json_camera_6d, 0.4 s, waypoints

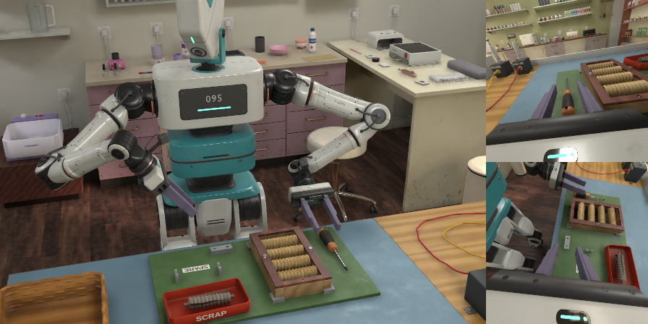R -144 123 1559, 62 64 46, 24 40 -88, 43. L 240 185 1635, 24 60 -77, -97 12 -21, 53. Base. Camera 927, -3 -91 -42
{"right": {"position": [-0.144, 0.123, 1.559], "rotation": [0.749, -0.656, -0.093, 0.241, 0.401, -0.883], "gripper": 0.043}, "left": {"position": [0.240, 0.185, 1.635], "rotation": [0.029, -0.793, -0.608, -0.971, 0.122, -0.205], "gripper": 0.053}, "base": [0.000, 0.000, 0.000]}

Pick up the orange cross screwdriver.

{"right": {"position": [-0.143, 0.123, 1.559], "rotation": [0.749, -0.655, -0.093, 0.242, 0.401, -0.884], "gripper": 0.043}, "left": {"position": [0.245, 0.221, 1.656], "rotation": [-0.013, -0.882, -0.471, -0.972, 0.121, -0.201], "gripper": 0.053}, "base": [0.000, 0.000, 0.000]}
